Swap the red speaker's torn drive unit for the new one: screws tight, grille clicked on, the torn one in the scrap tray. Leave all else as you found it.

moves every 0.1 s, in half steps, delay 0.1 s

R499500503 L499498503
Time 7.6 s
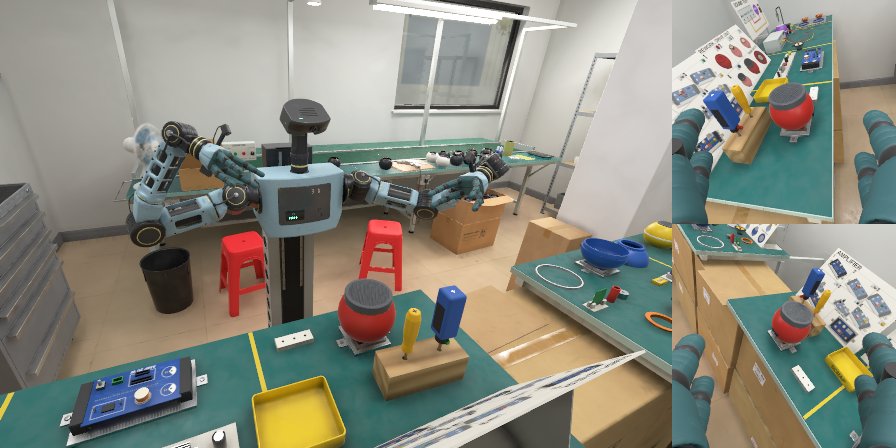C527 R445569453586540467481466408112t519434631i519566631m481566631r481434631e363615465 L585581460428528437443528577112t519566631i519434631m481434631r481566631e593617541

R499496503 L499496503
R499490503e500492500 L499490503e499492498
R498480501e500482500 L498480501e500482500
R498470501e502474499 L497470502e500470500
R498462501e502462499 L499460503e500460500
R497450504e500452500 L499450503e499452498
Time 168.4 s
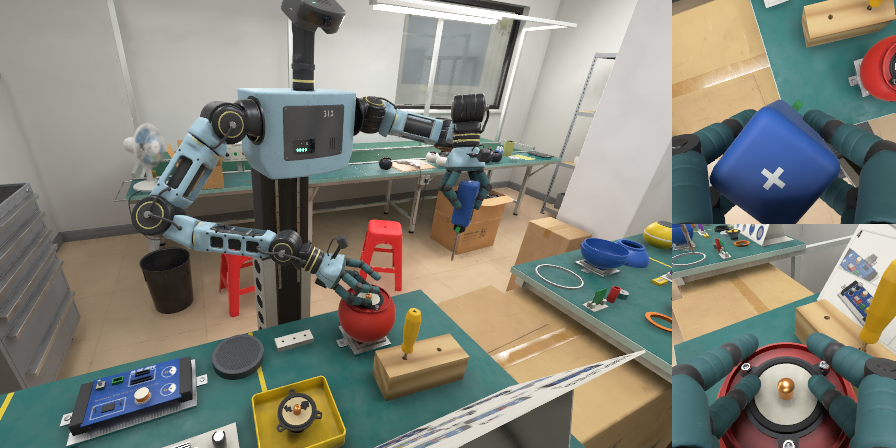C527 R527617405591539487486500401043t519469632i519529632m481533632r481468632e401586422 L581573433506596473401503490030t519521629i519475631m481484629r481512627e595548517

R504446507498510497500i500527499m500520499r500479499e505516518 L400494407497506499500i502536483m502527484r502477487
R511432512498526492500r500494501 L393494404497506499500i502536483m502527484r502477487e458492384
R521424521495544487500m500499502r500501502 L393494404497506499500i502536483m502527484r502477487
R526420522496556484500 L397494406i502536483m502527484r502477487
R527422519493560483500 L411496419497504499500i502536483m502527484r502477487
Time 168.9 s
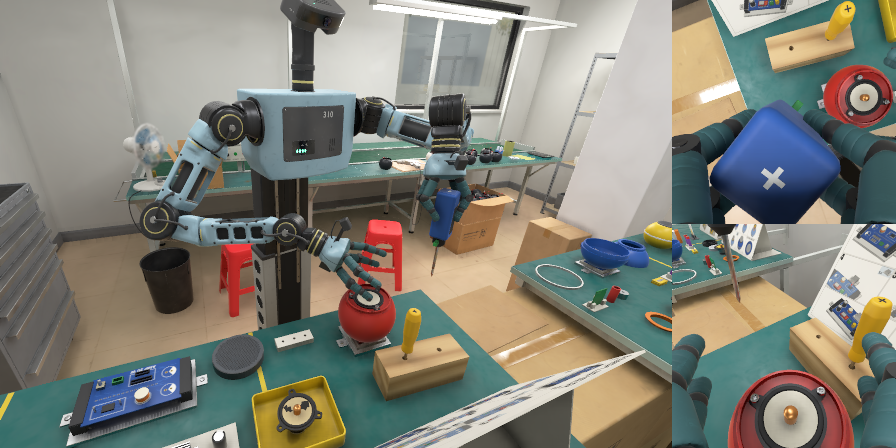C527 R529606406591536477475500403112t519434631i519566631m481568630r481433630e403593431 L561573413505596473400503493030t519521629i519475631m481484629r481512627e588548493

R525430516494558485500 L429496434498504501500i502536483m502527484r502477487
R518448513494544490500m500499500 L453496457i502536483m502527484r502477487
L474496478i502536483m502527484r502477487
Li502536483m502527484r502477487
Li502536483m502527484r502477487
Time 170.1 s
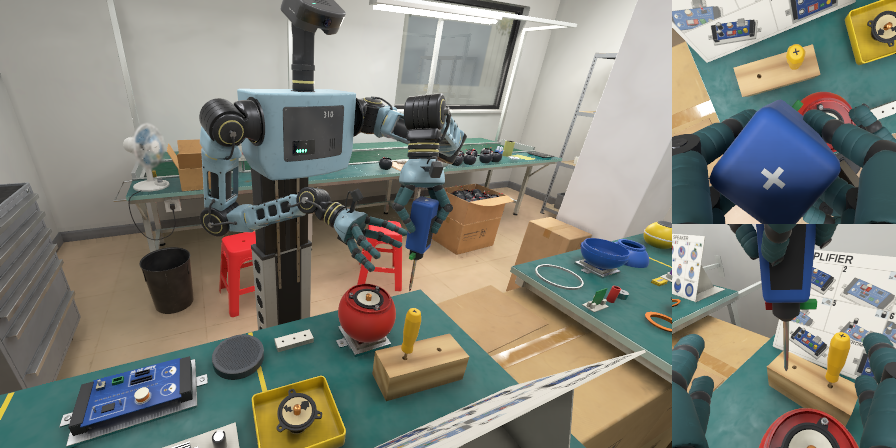C527 R534592408579526444442500418112t519434631i519566631m481566631r481434631e422603463 L547573399504596472400503496030t519521629i519475631m481484629r481512627e577546478

Li502536483m502527484r502477487
Li502536483m502527484r502477487
Li502536483m502527484r502477487
Li502536483m502527484r502477487
Li502536483m502527484r502477487
Li502536483m502527484r502477487
Li502536483m502527484r502477487
Li502536483m502527484r502477487
Li502536483m502527484r502477487
Li502536483m502527484r502477487
Li502536483m502527484r502477487
Li502536483m502527484r502477487
Li502536483m502527484r502477487
L500496504i502536483m502527484r502477487
Li502536483m502527484r502477487
Li502536483m502527484r502477487
L499498503i502536483m502527484r502477487
Li502536483m502527484r502477487
Li502536483m502527484r502477487
R507498501 Li502536483m502527484r502477487
R535498497 Li502536483m502527484r502477487
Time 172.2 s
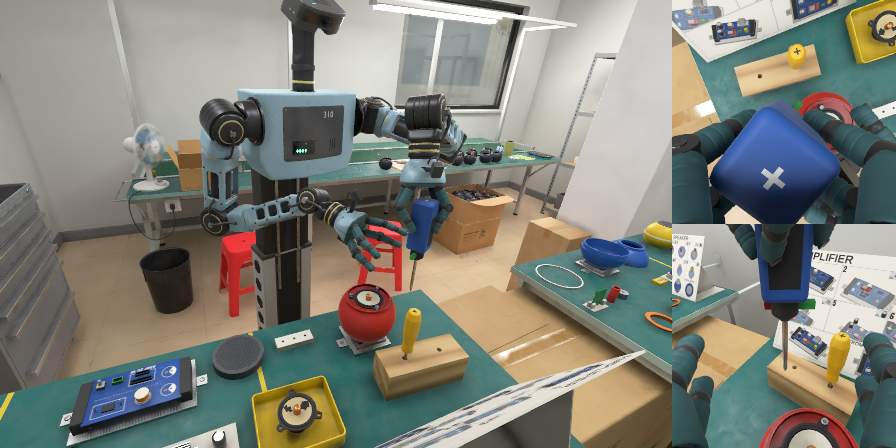C527 R534592408579526444442500418112t519434631i519566631m481566631r481434631e422603463 L547573399504596472400503496030t519521629i519475631m481484629r481512627e578546479

R564498492e567506481 Li502536483m502527484r502477487
R578500484e579504474 Li502536483m502527484r502477487
R575498483e575500474 Li502536483m502527484r502477487
R554498495e556498485 Li502536483m502527484r502477487
R533498506e535498497 Li502536483m502527484r502477487
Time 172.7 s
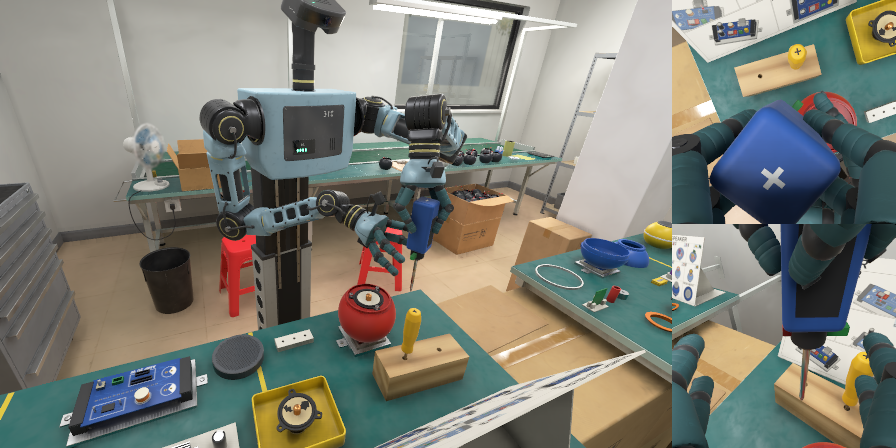C527 R547592405579526444442500419112t519434631i519566631m481566631r481434631e434604460 L548573399504596472400503496030t519521629i519475631m481484629r481512627e578546479

R519498517e522498506 Li502536483m502527484r502477487
R512496518e516498507 Li502536483m502527484r502477487
R508498514i500497501e512500505 Li502536483m502527484r502477487
Ri500494502e507500501 Li502536483m502527484r502477487
Ri500492503 Li502536483m502527484r502477487
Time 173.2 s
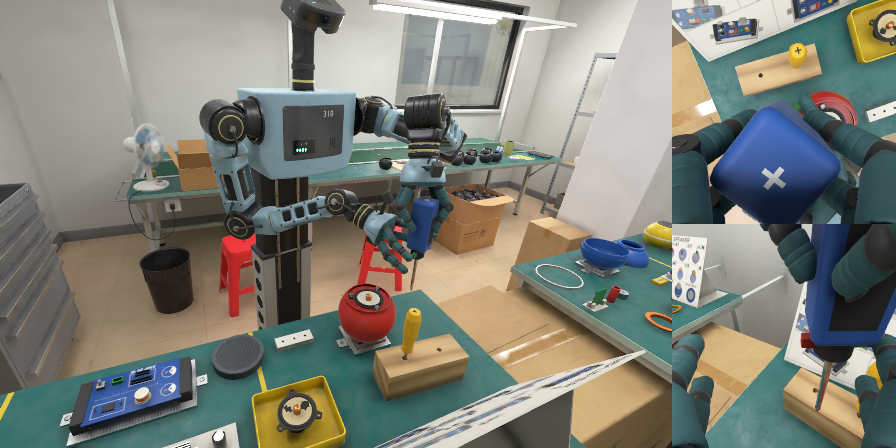C527 R551592408579526444442500419112t519434631i519570629m481566631r481434631e439603461 L547573399504596472400503495030t519521629i519475631m481484629r481512627e578546479

R499498503i500496502 Li502536483m502527484r502477487
R497498504i500496502 Li502536483m502527484r502477487
R492498502 Li502536483m502527484r502477487
R478498494i500495502 Li502536483m502527484r502477487
R458502494500502500500i500495502 Li502536483m502527484r502477487
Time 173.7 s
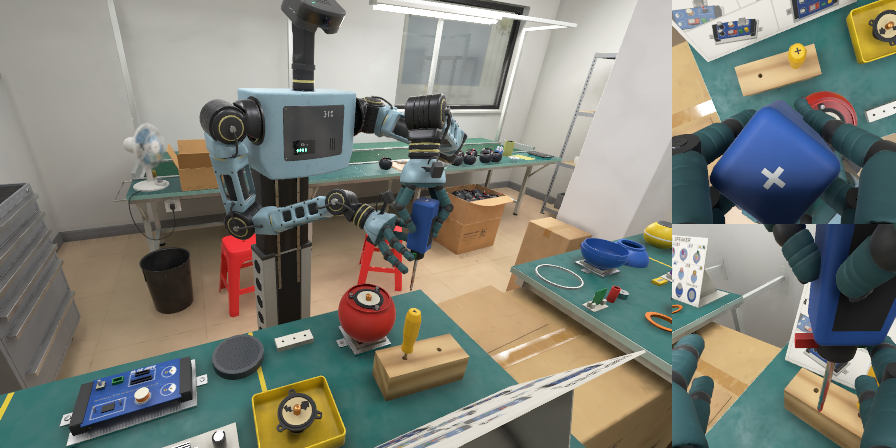C527 R551592408579526444442500418112t519434631i519567631m481566631r481434631e439603462 L547573399504596472400503496030t519521629i519475631m481484629r481512627e578546479

R428516511500506500500i500498501e437498522 Li502536483m502527484r502477487
R405536530501512502500i500501499 Li502536483m502527484r502477487
R395566543502522503500i500502499 Li502536483m502527484r502477487
R398590543502532503500 Li502536483m502527484r502477487
R403608543502538503500e464434653 Li502536483m502527484r502477487
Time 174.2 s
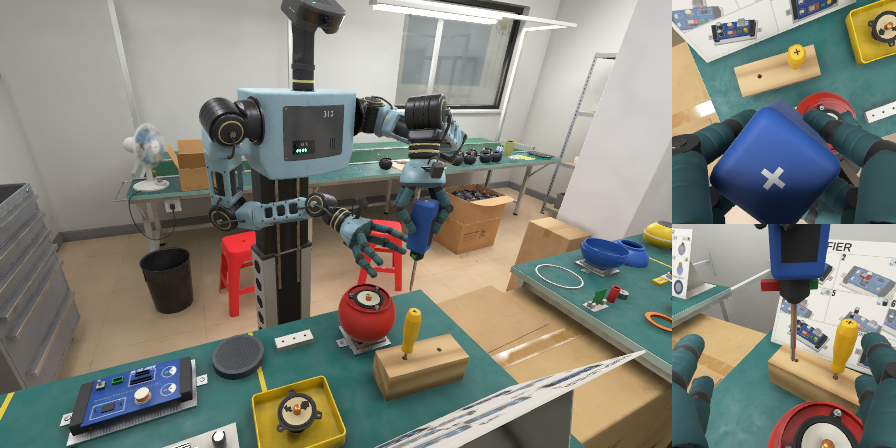C527 R534600411574527438436501423112t519434631i519565631m481566631r481434631e425602470 L547573399504596472400503496030t519521629i519475631m481484629r481512627e578546479

R410610544503536505500e472438619 Li502536483m502527484r502477487
R423598539503530505500e479452576 Li502536483m502527484r502477487
R440574529502524503500e484470541 Li502536483m502527484r502477487
R464544518 L497496499499500498500i502536483m502527484r502477487
Li502536483m502527484r502477487
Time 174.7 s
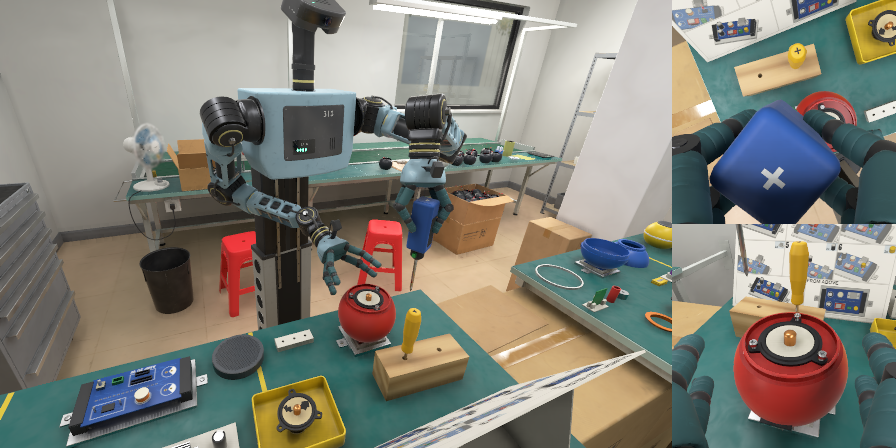C527 R517620418557530424420500440112t519434631i519566631m481566631r481434631e418591493 L547573399504596472400503496030t519521629i519475631m481484629r481512627e578546479

Li502536483m502527484r502477487
R497500504500502500500 Li502536483m502527484r502477487
Li502536483m502527484r502477487
Li502536483m502527484r502477487
L497498504i502536483m502527484r502477487
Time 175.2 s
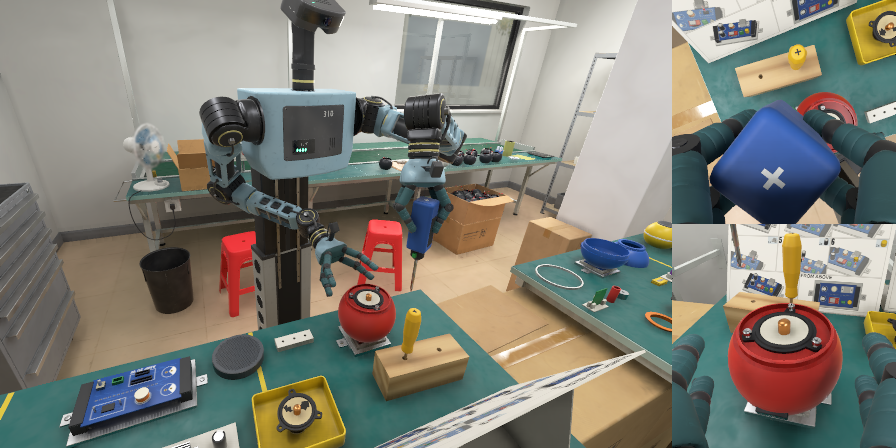C527 R516621418556530423419500442112t519434631i519566631m481566631r481434631e417590493 L547573399504596472400503496030t519521629i519475631m481484629r481512627e578546479

Li502536483m502527484r502477487
Li502536483m502527484r502477487
R498500501 Li502536483m502527484r502477487
Li502536483m502527484r502477487
Li502536483m502527484r502477487
R498500501 Li502536483m502527484r502477487
Li502536483m502527484r502477487
R498500501 Li502536483m502527484r502477487
Li502536483m502527484r502477487
Rt500497499i500503499m500503499r500497499 Li502536483m502527484r502477487
Rt500489495i500512495m500511495r500489495 Li502536483m502527484r502477487
Rt500479488i500521488m500521488r500479488 Li502536483m502527484r502477487
Rt500476484i500525483m500525484r500475483 Li502536483m502527484r502477487
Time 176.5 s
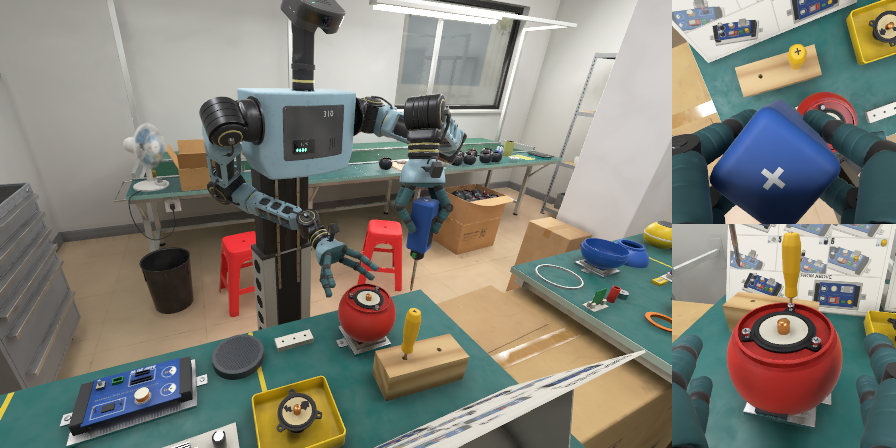C527 R516621418556530423419500442112t519431629i519568630m481569630r481431630e417590493 L547573399504596472400503496030t519521629i519475631m481484629r481512627e578546479

Rt500482486i500520485m500520485r500480485 Li502536483m502527484r502477487
Rt500490492m500512490 Li502536483m502527484r502477487
Rm500505495 Li502536483m502527484r502477487
Li502536483m502527484r502477487
Rt500502502i500498502m500497502r500503502 Li502536483m502527484r502477487
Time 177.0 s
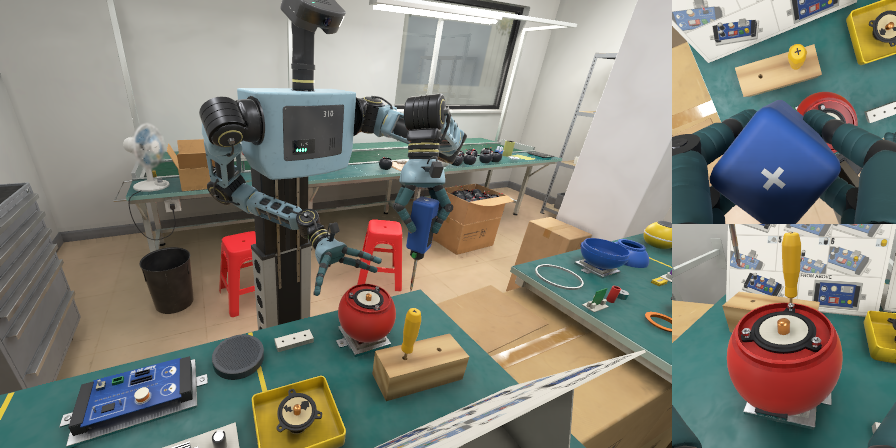C527 R516621418556530423419500442112t519406613i519594613m481592614r481407614e417590493 L547573399504596472400503496030t519521629i519475631m481484629r481512627e578546479

R505508493t500514509i500487509m500487509r500513509 Li502536483m502527484r502477487
R513520482m500487509r500513509e518518479 Li502536483m502527484r502477487
R522532469t500511507i500488507m500487508r500513508e524528466 Li502536483m502527484r502477487
R525538463t500504502i500490506m500496502r500506503e530530460 Li502536483m502527484r502477487
R524540461t500504503i500497502m500498501r500502501 Li502536483m502527484r502477487
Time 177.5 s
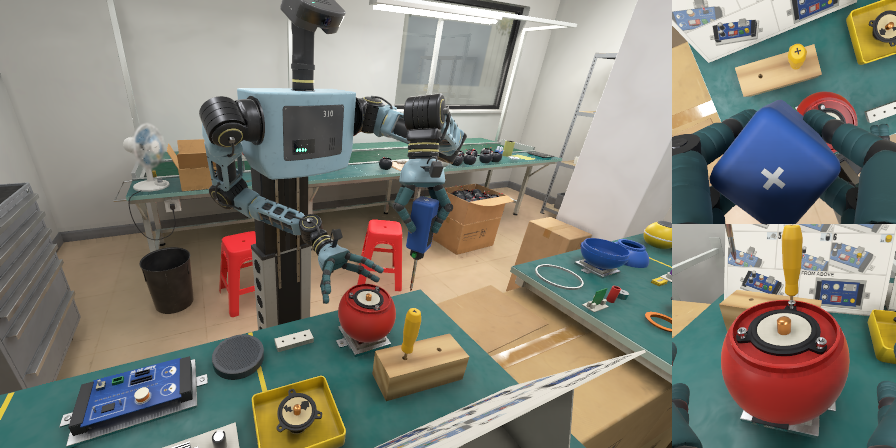C527 R519625415555530422419500442112t519419622i519582622m481579624r481420623e420593490 L547573399504596472400503496030t519521629i519475631m481484629r481512627e578546479

R523536464503500501500t500504503i500496503m500498501r500503502 Li502536483m502527484r502477487
R517526477t500505503i500494503m500491505r500507504 Li502536483m502527484r502477487
R508514489t500502501i500498501m500498501r500502501 Li502536483m502527484r502477487
Rr500501500 Li502536483m502527484r502477487
Li502536483m502527484r502477487
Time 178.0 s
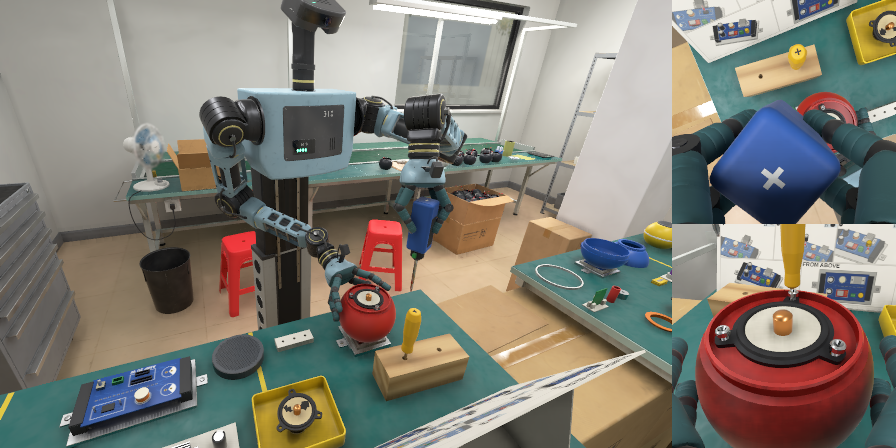C527 R523631408555531423419500442112t519424625i519575625m481574626r481425625e425597484 L547573399504596472400503496030t519521629i519475631m481484629r481512627e578546479

Li502536483m502527484r502477487
Rt500502501i500498501m500498501r500500501 Li502536483m502527484r502477487
Rt500512506i500488506m500488506r500510506 L487500514500514500500i502536483m502527484r502477487
L469506531500534500500i502536483m502527484r502477487
Rt500510505i500490505m500490505r500512505 L454510549500554500500i502536483m502527484r502477487
Rt500496498i500497501m500502498r500499499 L445514558500564500500i502536483m502527484r502477487
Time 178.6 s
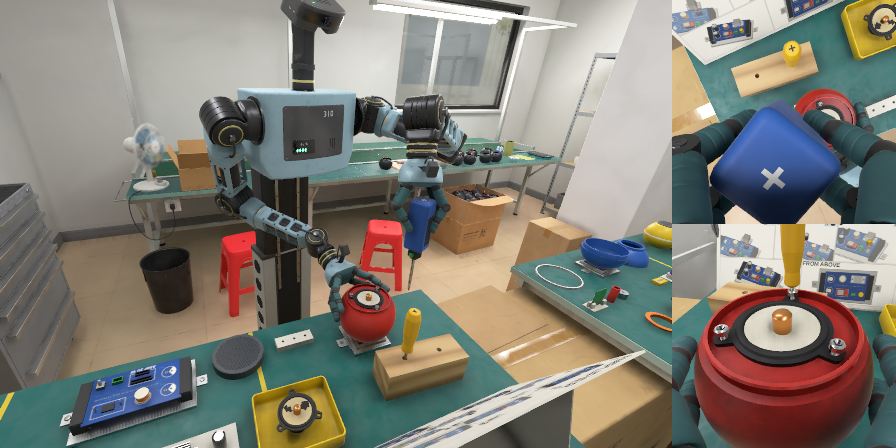C527 R523632408555531423419500442112t519432629i519569629m481572627r481427627e425597484 L545573401502596472400503503030t519521629i519475631m481484629r481512627e579547480

Rt500512504i500492503m500489504r500512505 L444514559500568500500i502536483m502527484r502477487
Rt500524506i500474506m500470508r500529508 L446516555501566502500i502536483m502527484r502477487e515512523
Rt500536505i500456505m500454507r500548507 L457520542501550502500i502536483m502527484r502477487e510512517
Rt500534504i500454505m500452507r500547506 L473526529503530501500i502536483m502527484r502477487
Ri500454505 L485522515i502536483m502527484r502477487
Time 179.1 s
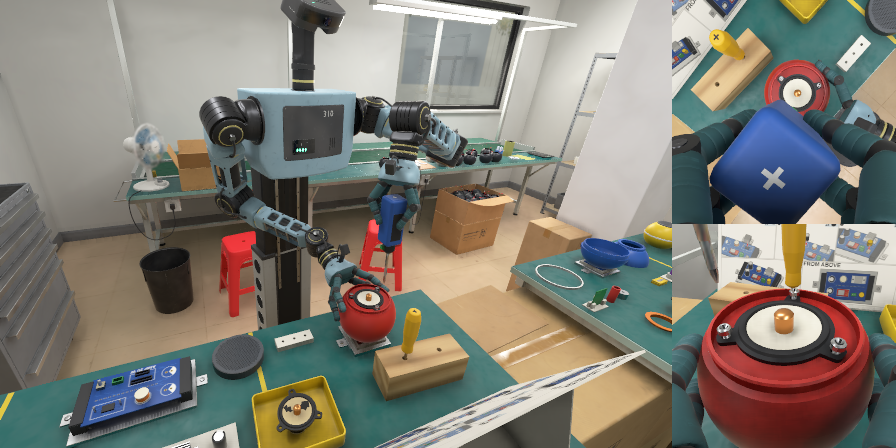C527 R523631409556531423419500442112t519435631i519567629m481571628r481431629e425597484 L534577412489596473412503548030t519521629i519475631m481484629r481512627e582551485

Rt499532504i500453504m500451506 Li502536483m502527484r502477487
Li502536483m502527484r502477487
Li502536483m502527484r502477487
Li502536483m502527484r502477487
Li502536483m502527484r502477487
Li502536483m502527484r502477487
L497498499i502536483m502527484r502477487
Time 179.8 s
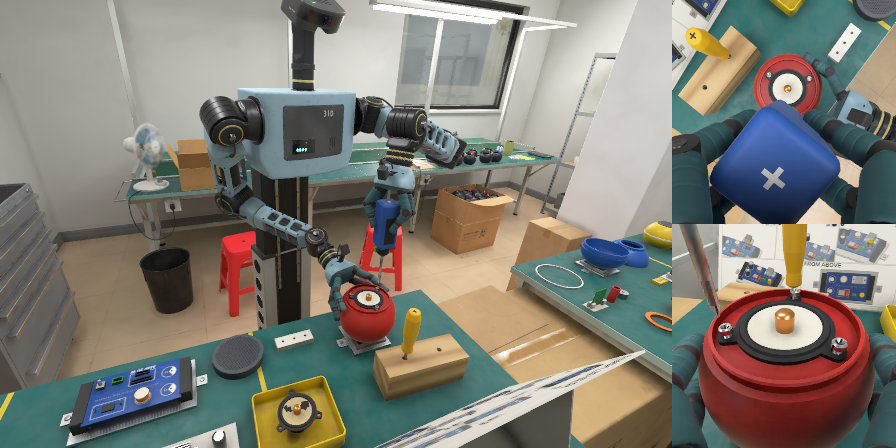C527 R523631409556531423419500441112t519436631i519567629m481571628r481431629e425597484 L533580414488596475415503552030t519521629i519475631m481484629r481512627e582552486

L496498497i502536483m502527484r502477487
Li502536483m502527484r502477487
Li502536483m502527484r502477487
Ri500452504r500544505 Li502536483m502527484r502477487
Li502536483m502527484r502477487
Li502536483m502527484r502477487
Li502536483m502527484r502477487
L497502502i502536483m502527484r502477487
L495508503i502536483m502527484r502477487
L495512503i502536483m502527484r502477487
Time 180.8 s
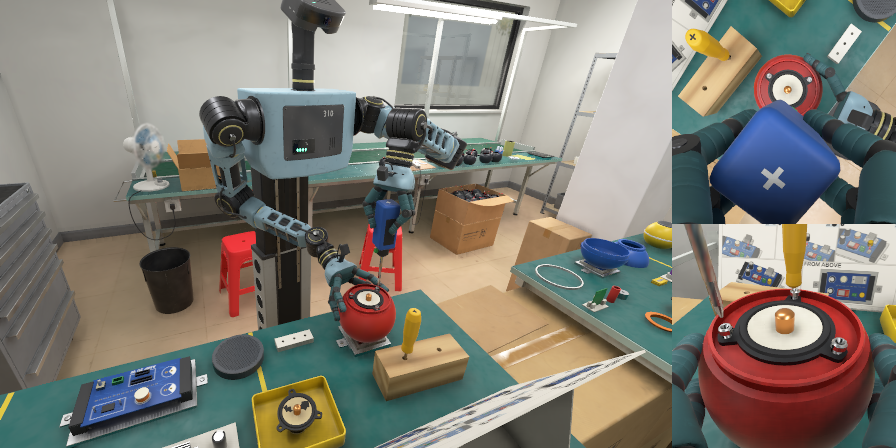C527 R523631409556531423419500441112t519436631i519567630m481571628r481431629e425597484 L532581414488596475415503552030t519521629i519475631m481484629r481512627e582552486

Ri501452504m501450506 L495512503i502536483m502527484r502477487
Ri501452504m501450506r501543505 L496512500i502536483m502527484r502477487
L497512499i502536483m502527484r502477487
L498516501i502536482m502527484r502477487
L498518501500500500500i502536483m502527485r502477488
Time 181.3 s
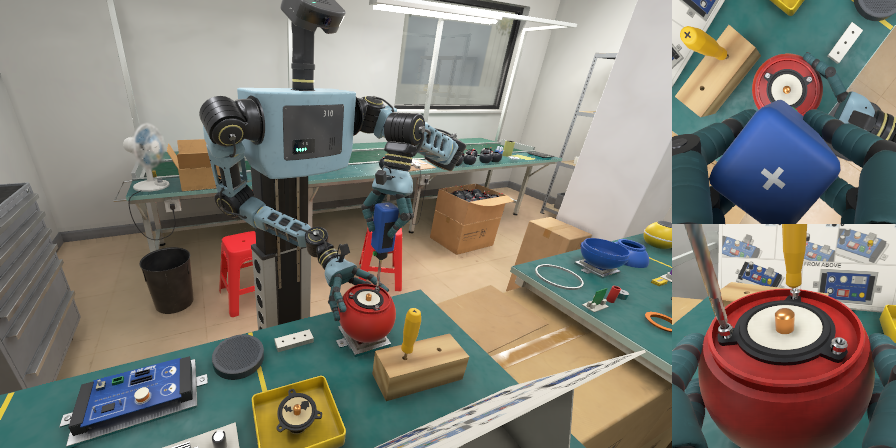C527 R523631409556531423419500441112t519436631i519567630m481571628r481431629e425597484 L532583414488596474415503552029t519521629i519475631m481485628r481512627e582554486

Rt499531504i501451504m501450506r501543506 L497520499i502536483m502527485r502477488
Li500537482r500478488
hold
Ri501451504m501450506r501542506
hold
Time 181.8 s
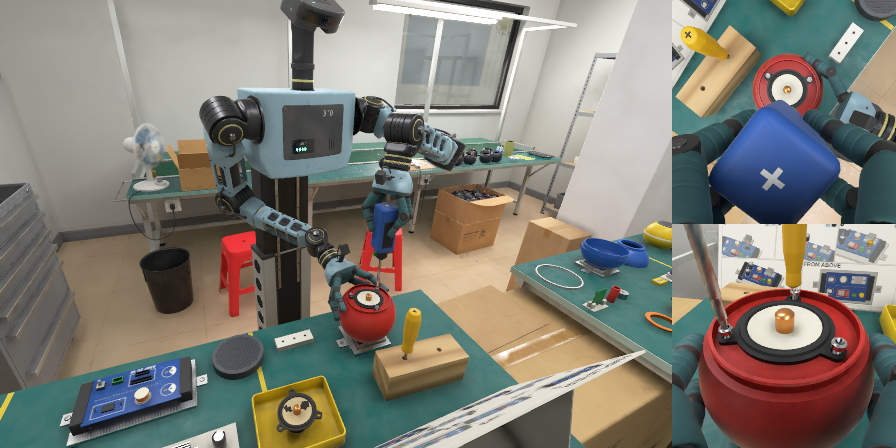C527 R523631409556531423419500442112t519436631i519567630m481571628r481431629e426597484 L532583414488596474415504552029t519521629i519476631m481485628r481512627e582554487

Ri501451504m501449506r501542506
hold
Rt498531504i501451504m501449506r501542506
Ri501451504m501449506r501542506
Ri501451504m501449506r501542506
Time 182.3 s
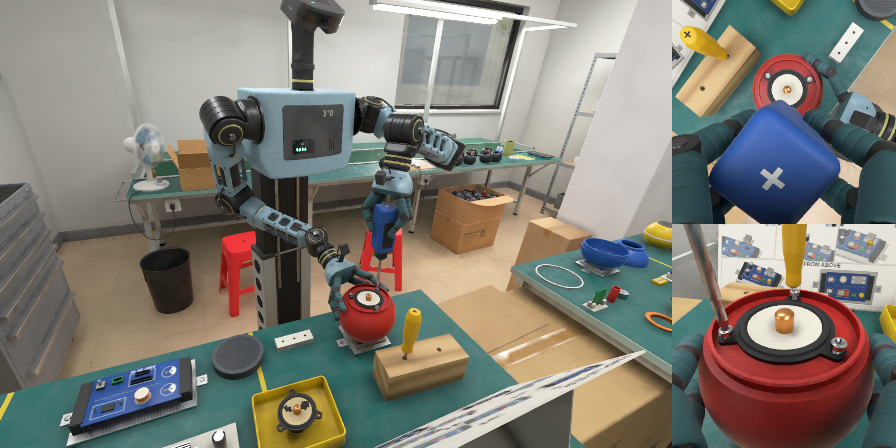C527 R523631409556531423419500442112t519436631i519567630m481571628r481431629e426597484 L532583414488596474415504552029t519521629i519476631m481485628r481512627e582554487

Ri501451504m501450506r501542506
Ri501451504m501450506r501542506
Ri501451504m501449506r501542506
Ri501451504m501449506r501542506
Ri501451504m501449506r501542506
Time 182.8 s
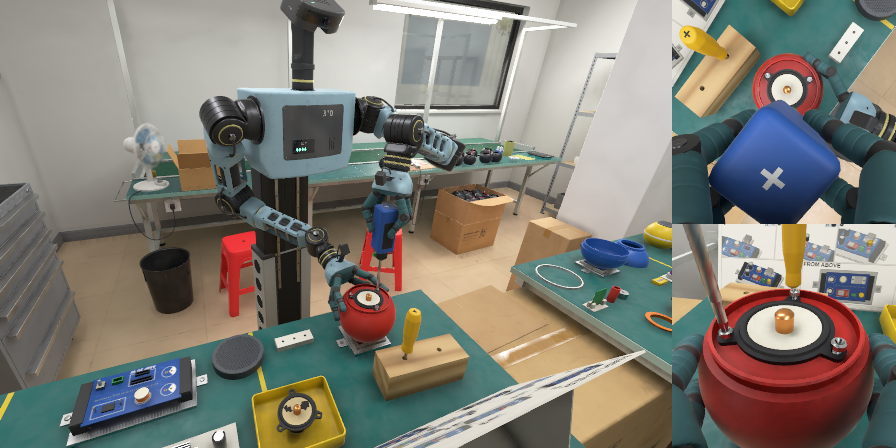C527 R523631409556531423419500442112t519436631i519567630m481571628r481431629e426597484 L532583414488596474415504552029t519521629i519476631m481485628r481512627e582554487

Ri501450504m501449506r501541506
Ri501450504m501449506r502541506
R499500498i502450504m501449506r502541506
Ri502451504m501449506r502541506
Ri502451504m502449506r502541506
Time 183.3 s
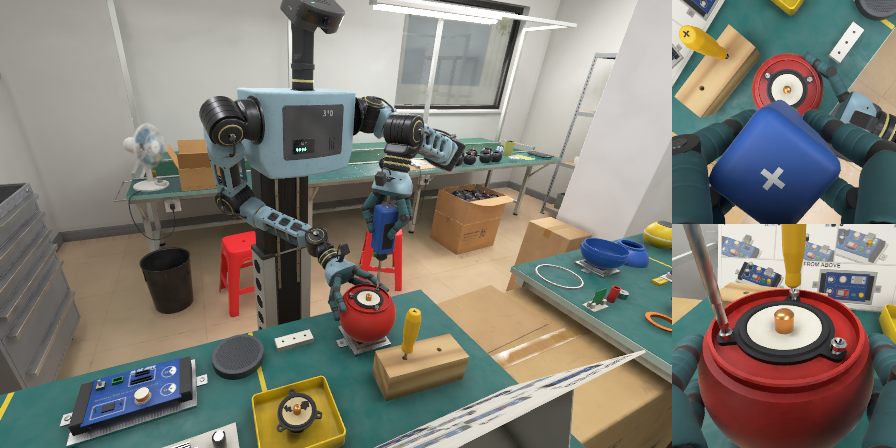C527 R523631409555531423419500442112t519436630i519567630m481571628r481431629e426597484 L532584414488596474415504552029t519521629i519476631m481485628r481512627e582554487

Ri502450503m502449506r502541506
Ri502450503m502450506r502541506
Ri502450503m502450506r502541506
Ri502450503m502449506r502541506
Ri502450504m502449506r502541506
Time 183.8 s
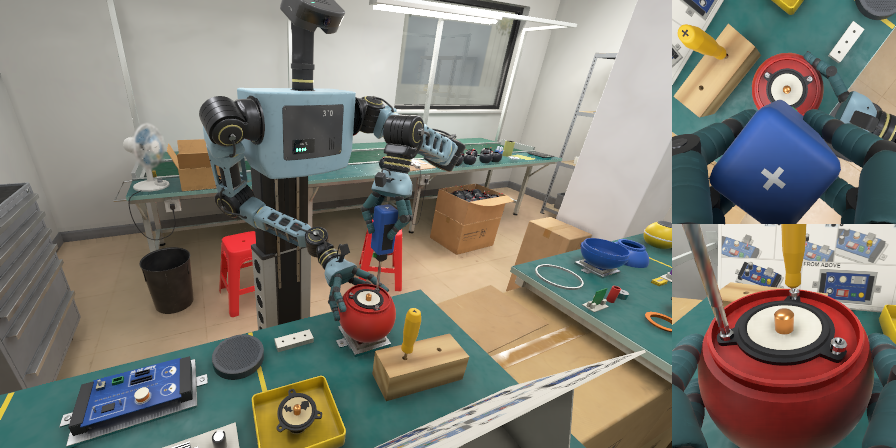C527 R523631409555531423419500442112t519436630i519567630m481571628r481431629e426597484 L532584414488596474415503552030t520521629i519475631m481485628r481512627e582554487

Ri502450503m502449506r502541506
Ri502450503m502449506r502541506
Ri502450503m502449506r502541506
Ri502450503m502449506r502541506
Ri502450503m502450506r502541506
